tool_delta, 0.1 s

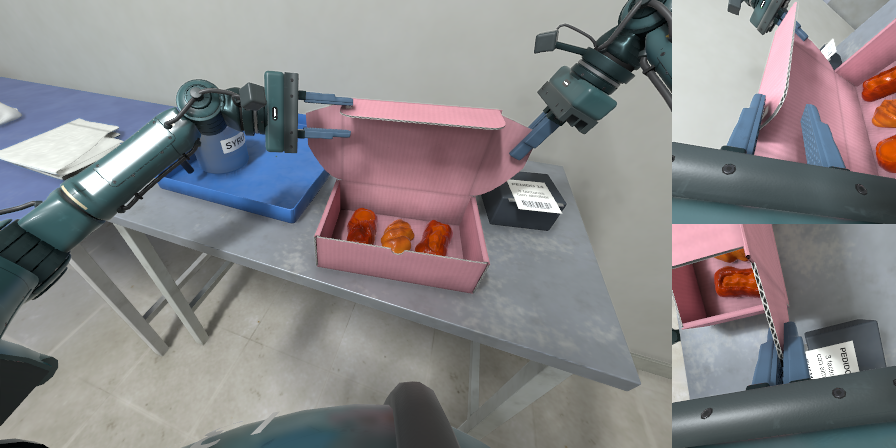R 309 241 448, -39 92 9, 23 0 97, 3. L 12 189 457, 98 12 13, -6 93 -36, 36. Base. Camera 428, 0 68 74, 100 0 0

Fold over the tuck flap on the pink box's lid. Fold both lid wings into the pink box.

R500500500501500500501 L504487474492498482499
